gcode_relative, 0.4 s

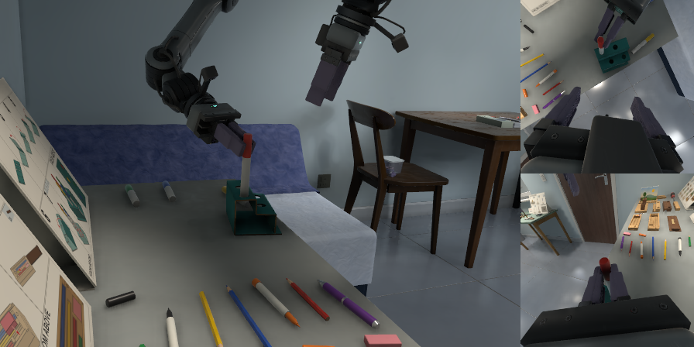R 76 -104 170, -27 88 -39, 95 30 0, 15. L -36 -23 278, 21 -23 -95, -75 -66 0, 94. Base. Camera 483 683 362, -48 -84 -26, -88 48 6

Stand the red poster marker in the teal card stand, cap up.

T1 G91 G1 X-0.1 Y0.0 Z-6.9 A0.0 B0.0 C0.0 S11.8
